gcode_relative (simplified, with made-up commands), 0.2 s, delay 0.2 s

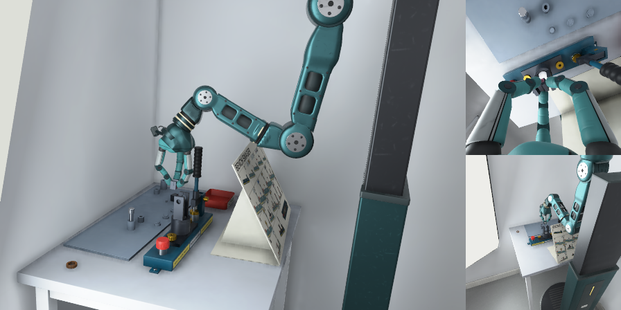R 428 100 187, 4 -5 -100, -75 -66 0, 13, tips 0 -13 152, 12 7 151, -15 9 152. Base. Camera -79 1113 563, 31 -92 -25, -94 -34 8

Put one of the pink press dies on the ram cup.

G91 G1 X-2.9 Y0.0 Z-2.0 A0.0 B0.2 C-0.1 S0.0
M100 (middle) 0.1 0.0 -1.0
